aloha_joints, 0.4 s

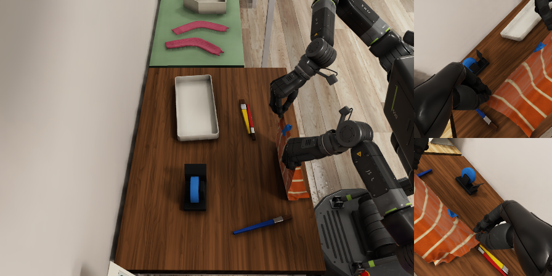R joints 137 38 -112 123 73 -57 77, 478 -62 175, 10 8 -99, 94 31 12, 0, tips 16 42 125, 26 49 125, 6 48 126, -10 43 56, -22 42 51. L joints 100 55 -69 126 69 -78 55, 476 150 173, 10 -8 -99, -95 30 -12, 0, tips 14 -45 124, 23 -51 126, 3 -46 124, -10 -43 56, -22 -42 51. Torso joints 183. Base. Camera 746 867 1078, -2 -68 -74, -100 5 -1
[1.746, 0.965, -1.211, 2.206, 1.206, -1.369, 0.953, 0.00, 0.014, -0.045, 0.124, 0.023, -0.051, 0.126, 0.003, -0.046, 0.124, -0.010, -0.043, 0.056, -0.022, -0.042, 0.051, 2.391, 0.659, -1.954, 2.142, 1.280, -0.993, 1.337, 0.00, 0.016, 0.042, 0.125, 0.026, 0.049, 0.125, 0.006, 0.048, 0.126, -0.010, 0.043, 0.056, -0.022, 0.042, 0.051, 0.183, 0.000, 0.000, 0.000]

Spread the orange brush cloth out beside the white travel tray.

[1.694, 0.932, -1.273, 2.086, 1.158, -1.278, 0.877, 0.00, 0.018, -0.066, 0.114, 0.020, -0.038, 0.121, 0.005, -0.038, 0.120, -0.011, -0.042, 0.056, -0.022, -0.042, 0.051, 2.306, 0.623, -2.004, 2.020, 1.258, -0.910, 1.265, 0.00, 0.017, 0.064, 0.114, 0.021, 0.038, 0.120, 0.005, 0.036, 0.119, -0.010, 0.043, 0.056, -0.021, 0.041, 0.051, 0.183, 0.000, 0.000, 0.000]
